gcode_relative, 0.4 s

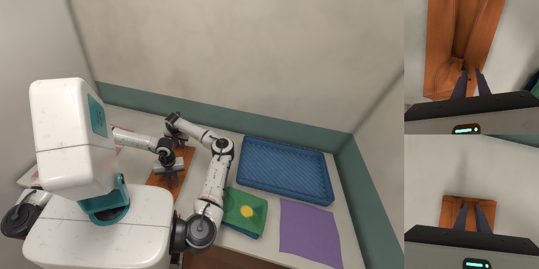R 619 -118 31, 28 -10 -95, -21 -98 5, 22. L 358 -113 37, -2 -10 -99, 21 -97 9, 25. Base. Camera -171 -219 887, 72 -1 -69, 4 -100 7

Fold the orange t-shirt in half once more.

T1 G91 G1 X-9.3 Y-18.8 Z18.8 A0.1 B0.9 C-1.4 S26.3
T2 G91 G1 X-2.8 Y7.6 Z19.1 A-2.0 B0.3 C-0.5 S27.8
